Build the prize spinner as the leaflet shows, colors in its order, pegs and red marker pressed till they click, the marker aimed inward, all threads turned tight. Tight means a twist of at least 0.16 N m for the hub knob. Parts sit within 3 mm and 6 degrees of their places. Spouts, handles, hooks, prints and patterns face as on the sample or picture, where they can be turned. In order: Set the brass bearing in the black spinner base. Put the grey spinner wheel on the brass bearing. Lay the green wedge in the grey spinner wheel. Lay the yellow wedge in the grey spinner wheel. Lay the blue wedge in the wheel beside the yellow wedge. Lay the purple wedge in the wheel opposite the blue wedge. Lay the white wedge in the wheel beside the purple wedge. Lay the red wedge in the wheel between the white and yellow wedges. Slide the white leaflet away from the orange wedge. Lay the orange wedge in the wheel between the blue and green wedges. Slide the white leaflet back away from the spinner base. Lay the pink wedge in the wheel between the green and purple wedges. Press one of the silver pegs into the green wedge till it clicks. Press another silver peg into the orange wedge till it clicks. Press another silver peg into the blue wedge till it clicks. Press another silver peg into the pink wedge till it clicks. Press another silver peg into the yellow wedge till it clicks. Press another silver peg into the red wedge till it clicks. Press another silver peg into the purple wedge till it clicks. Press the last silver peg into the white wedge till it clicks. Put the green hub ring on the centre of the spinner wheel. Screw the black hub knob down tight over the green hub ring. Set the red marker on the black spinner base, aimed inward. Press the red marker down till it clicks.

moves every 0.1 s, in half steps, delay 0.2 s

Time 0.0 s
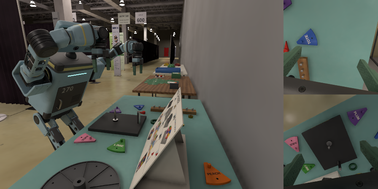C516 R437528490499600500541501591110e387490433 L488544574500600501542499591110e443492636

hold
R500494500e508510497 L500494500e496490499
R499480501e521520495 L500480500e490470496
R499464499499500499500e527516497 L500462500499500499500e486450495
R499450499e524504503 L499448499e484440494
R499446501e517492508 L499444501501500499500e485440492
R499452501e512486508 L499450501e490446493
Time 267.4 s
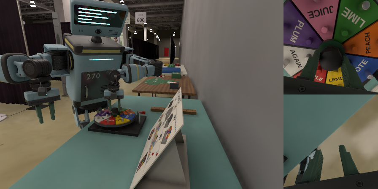C516 R400569399500600500433500426032e325516420 L457586471502600499599498490040e520525514

L500500500500608500500
L500500500500608500500e501484499
L501500501500604500500
L501500501500594500500
L501500501500580500500
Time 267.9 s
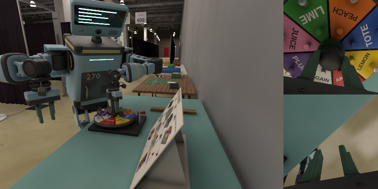C516 R400569399500600500433500426032e325516420 L456586471501600499546499411040e521521513

L500500500500566500500
L500500500500556500500e499490499
L500500500500552500500
L500500500500550500500
L500500500500550500500
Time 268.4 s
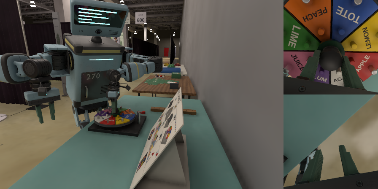C516 R400569399500600500433500426032e325516420 L456586471501600500485500401040e520519513

L500500500500550500500
L500500500500550500500
L500500500500550500500
L500500500500550500500e500490497
L500500500500550500500
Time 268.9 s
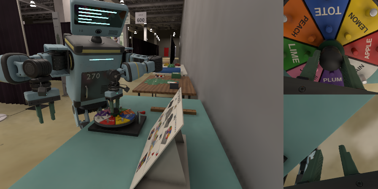C516 R400569399500600500433500426032e325516420 L456586471501600500438501422040e520518512

L500500500500550500500
L501500499500550500500
L501500499500550500500
L501500499500552500500
L500500500500552500500
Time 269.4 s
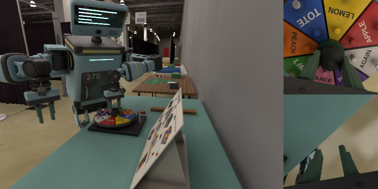C516 R400569399500600500433500426032e325516420 L456586471501600500411501454040e520517512

L500500500500496500500
hold
hold
hold
hold
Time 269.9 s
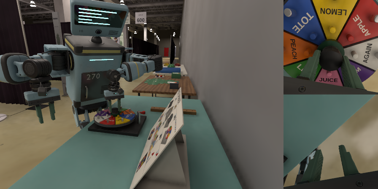C516 R400569399500600500433500426032e325516420 L456586471501600500407501462040e520517512

L500500500500498500514
hold
hold
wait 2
L500496500
L500488500500498500492
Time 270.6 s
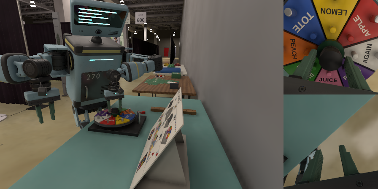C516 R400569399500600500433500426032e325516420 L456586471501600500408501461054e520517512

L504460501500496500500
L509434508500492500500
L531442528500480500500e533460532
L559472554500470500500
L577502570500462500500
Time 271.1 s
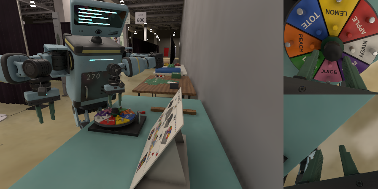C516 R400569399500600500433501426032e325516420 L460575474501600500411501454046e524511516

L583520575500456500500
L582528577503454500500
L580528575503454500500e552510606
L580538572500456500500e541510607
L576552568500458500500e532522607
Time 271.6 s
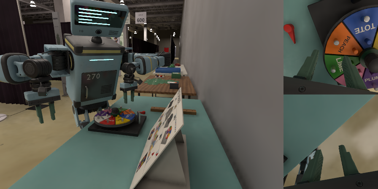C516 R400569399500600500433501426032e325516420 L483580496501600500440500420046e541513542

L568564564501462499500
L562568559500468497500
L546556544501482499500
L533538529500494500500
L515520513
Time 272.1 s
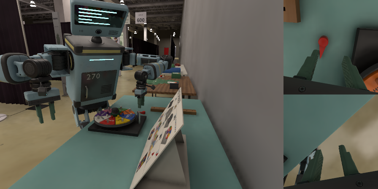C516 R400569399500600500433500426032e325516420 L499595510501600500464500407046e546520567

L504508504
hold
hold
L501512499
L503526497
L501536499
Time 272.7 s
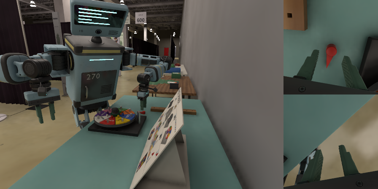C516 R400569399500600500433500426032e325516420 L501598512501600500464500407046e546521570

L500538500
L501528499
L500514500
L500504500
hold
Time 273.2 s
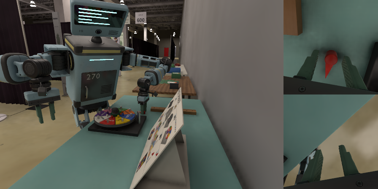C516 R400569399500600500433500426032e325516420 L501606511501600500464500407046e545526569

L500500500500500500460
L500500500501500499460
L500500500501500499460
L500500500500500500500
hold
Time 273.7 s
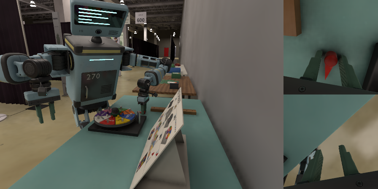C516 R400569399500600500433500426032e325516420 L501606512501600500464501407024e545526569

hold
L500498500
L500490500
L500478500
L500466500
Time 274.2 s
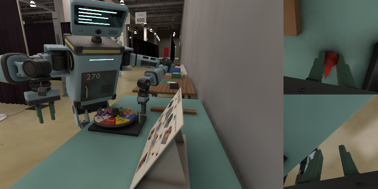C516 R400569399500600500433500426032e325516420 L501605512501600500464500407023e546525569

L501458499e503474503
L500472500
L500490500
hold
hold
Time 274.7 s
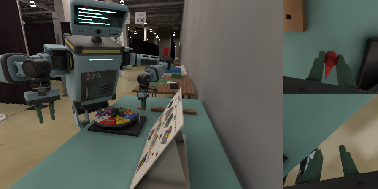C516 R400569399500600500433500426032e325516420 L501598512501600500464501407023e546521570

L497488489
L496472475
L492450452500498500500
L488436433500494500500
L486434417500490500500
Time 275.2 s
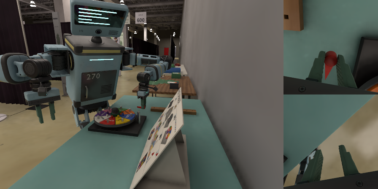C516 R400569399500600500433500426032e325516420 L500592506501600500464500407023e546519565

L484444407500488500500e483470414
L481464399500488500500e475478408
L480480393499488499500
L482490392499490499500
L482496400499492499500
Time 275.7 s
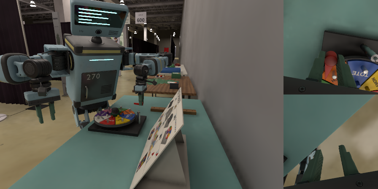C516 R400569399500600500433500426032e325516420 L496579481502600500474501403023e541513542

L486500426
L492502452
L499502477
hold
hold
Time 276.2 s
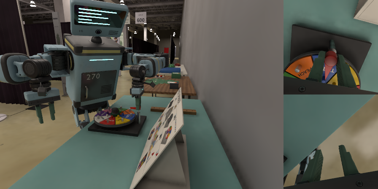C516 R400569399500600500433500426032e325516420 L492579463502600500478501403023e533514527

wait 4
L501500501
hold
hold
hold
L501502499502500510500
L503506500504500520500
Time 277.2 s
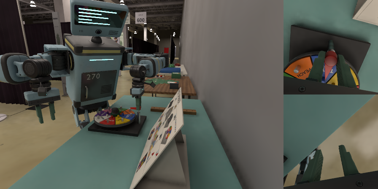C516 R400569399500600500433500426032e325516420 L493579463502600500477500403023e533514528

L503508500505500521500
L503508500502500515500
L501508499500500508500
L500506500
L496504502
